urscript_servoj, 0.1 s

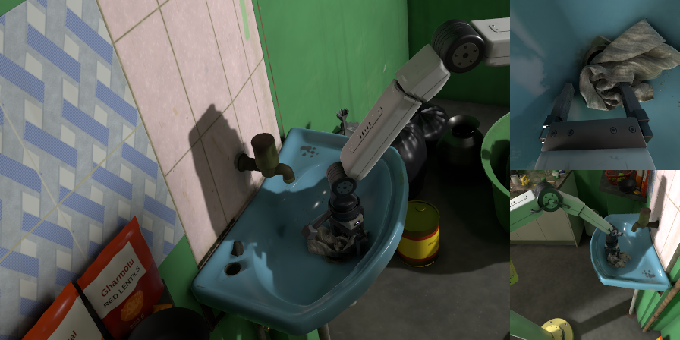R joints 9 74 67 -1 38 -31, 657 -91 782, 2 -1 -100, 39 -92 2, 68. Camera 932 809 1786, -9 -78 -62, -94 27 -19
servoj([0.1620, 1.2925, 1.1684, -0.0179, 0.6618, -0.5463])
rq_move(1)

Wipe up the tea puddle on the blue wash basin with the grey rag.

rq_move(0)
